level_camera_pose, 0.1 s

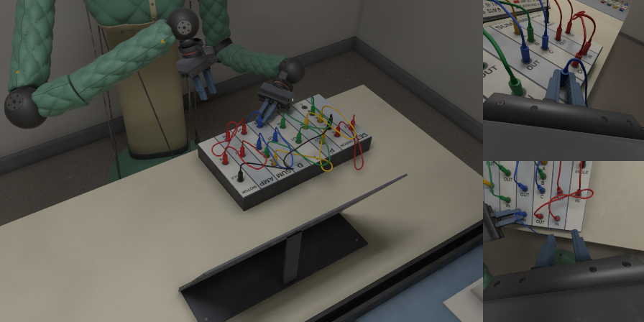R -99 905 1217, 29 93 -23, -62 0 -79, 29. L 62 1058 1278, -50 36 -79, -85 -1 53, 12. Camera 1938, 0 70 72, 100 0 0
R475726554529593477438500421029 L516764569450536421415499553012

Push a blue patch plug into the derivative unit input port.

L516764570450535421415500553029
